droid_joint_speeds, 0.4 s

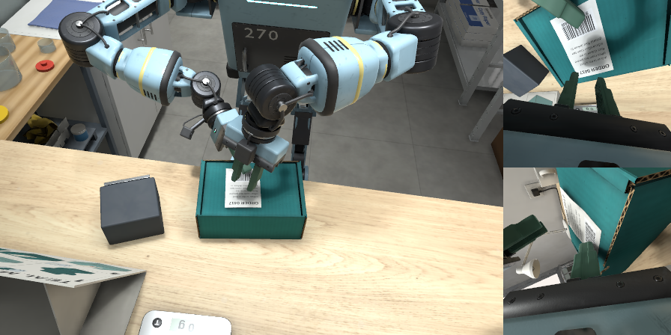R joints 104 40 -103 124 6 -47 -7, 515 -29 100, 71 57 -41, -31 -26 -91, 0. L joints 124 7 -100 67 103 -74 34, 594 -18 155, 14 -18 -97, 43 90 -10, 28. Torso joints 444. Base. Camera 1080 55 765, -65 -8 -76, -15 99 3

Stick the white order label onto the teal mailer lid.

[0.00, 0.00, 0.00, 0.00, 0.00, 0.00, 0.00, 1.00, 0.06, -0.20, -0.09, -0.14, -0.06, -0.20, 0.12, 0.75, 0.000, 0.000, 0.000, 0.000]
